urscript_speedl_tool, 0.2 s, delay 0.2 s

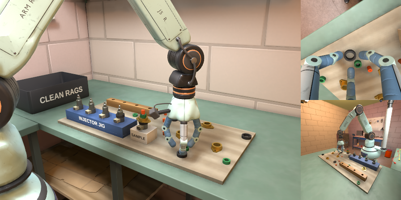R 83 354 620, -1 100 0, 7 0 100, 40, tips 0 -28 146, 24 14 146, -24 14 146. Base. Camera 398, -1 33 94, 100 2 0

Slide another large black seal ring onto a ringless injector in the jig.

speedl(in_tool([-0.001, 0.000, 0.030, 0.00, 0.00, 0.00]), a=5)
rq_move(183)
set_thumb([0.000, 0.000, 0.000])
set_index([0.000, 0.000, 0.000])
set_middle([0.000, 0.000, 0.000])
set_base([0.000, 0.000, 0.00])
